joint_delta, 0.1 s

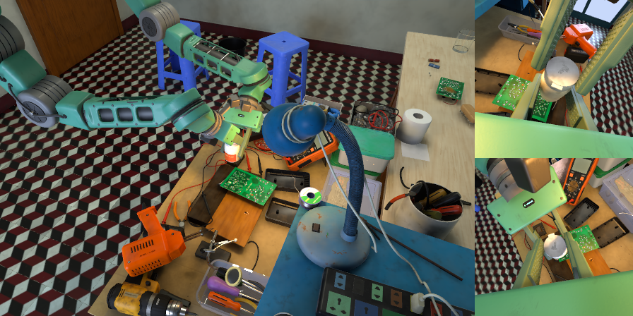R joints -16 -5 25 83 69 -103 148, 457 44 227, 9 64 -76, 99 -13 0, 37. L joints -2 -24 58 50 82 -90 118, 457 27 176, 14 -80 -58, -98 -18 0, 41. Torso joints 281. Base. Camera 831 -543 831, -38 61 -70, 85 53 0

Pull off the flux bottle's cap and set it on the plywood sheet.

R500498512508510480520493 L500501499499499500501495 B500500500
